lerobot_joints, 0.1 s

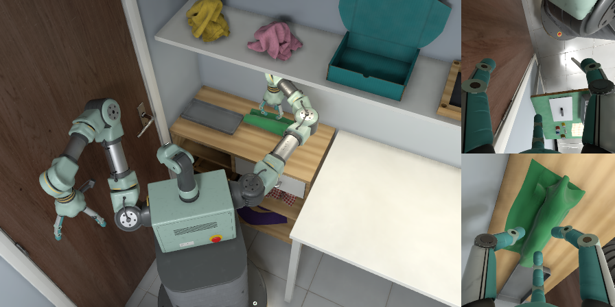R joints 100 54 -95 71 -124 116 18, 552 -442 95, 0 0 -100, -77 64 1, 50, tips 0 -33 147, 29 16 146, -29 17 147. L joints 141 -1 33 129 -10 104 61, 15 369 345, 3 6 -100, -37 -93 -7, 142, tips 0 82 147, 71 -41 147, -71 -41 147. Torso joints 246. Base. Camera -791 -39 1579, 61 -9 -79, -20 -98 -5
{"right_j1.pos": 99.9, "right_j2.pos": 53.9, "right_j3.pos": -95.4, "right_j4.pos": 71.2, "right_j5.pos": -123.8, "right_j6.pos": 115.8, "right_j7.pos": 18.1, "right_grip.pos": 35, "right_thumb_x.pos": 0.0, "right_thumb_y.pos": -33.2, "right_thumb_z.pos": 146.6, "right_index_x.pos": 28.9, "right_index_y.pos": 16.4, "right_index_z.pos": 146.3, "right_middle_x.pos": -28.8, "right_middle_y.pos": 16.5, "right_middle_z.pos": 146.5, "left_j1.pos": 141.0, "left_j2.pos": -1.1, "left_j3.pos": 32.8, "left_j4.pos": 128.8, "left_j5.pos": -9.7, "left_j6.pos": 104.5, "left_j7.pos": 61.1, "left_grip.pos": 100, "left_thumb_x.pos": 0.0, "left_thumb_y.pos": 82.0, "left_thumb_z.pos": 146.6, "left_index_x.pos": 71.1, "left_index_y.pos": -41.0, "left_index_z.pos": 146.5, "left_middle_x.pos": -71.1, "left_middle_y.pos": -41.0, "left_middle_z.pos": 146.5, "t1.pos": 246.2, "forward.pos": 0.0, "left.pos": 0.0, "turn_left.pos": 0.0}

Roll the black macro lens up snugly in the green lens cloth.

{"right_j1.pos": 99.4, "right_j2.pos": 54.2, "right_j3.pos": -95.1, "right_j4.pos": 72.2, "right_j5.pos": -123.7, "right_j6.pos": 115.4, "right_j7.pos": 19.1, "right_grip.pos": 37, "right_thumb_x.pos": 0.0, "right_thumb_y.pos": -35.3, "right_thumb_z.pos": 146.6, "right_index_x.pos": 30.9, "right_index_y.pos": 17.4, "right_index_z.pos": 146.3, "right_middle_x.pos": -30.8, "right_middle_y.pos": 17.5, "right_middle_z.pos": 146.5, "left_j1.pos": 141.0, "left_j2.pos": -1.1, "left_j3.pos": 32.8, "left_j4.pos": 128.8, "left_j5.pos": -9.6, "left_j6.pos": 104.5, "left_j7.pos": 61.1, "left_grip.pos": 100, "left_thumb_x.pos": 0.0, "left_thumb_y.pos": 82.0, "left_thumb_z.pos": 146.6, "left_index_x.pos": 71.1, "left_index_y.pos": -41.0, "left_index_z.pos": 146.5, "left_middle_x.pos": -71.1, "left_middle_y.pos": -41.1, "left_middle_z.pos": 146.5, "t1.pos": 246.2, "forward.pos": 0.0, "left.pos": 0.1, "turn_left.pos": 0.0}
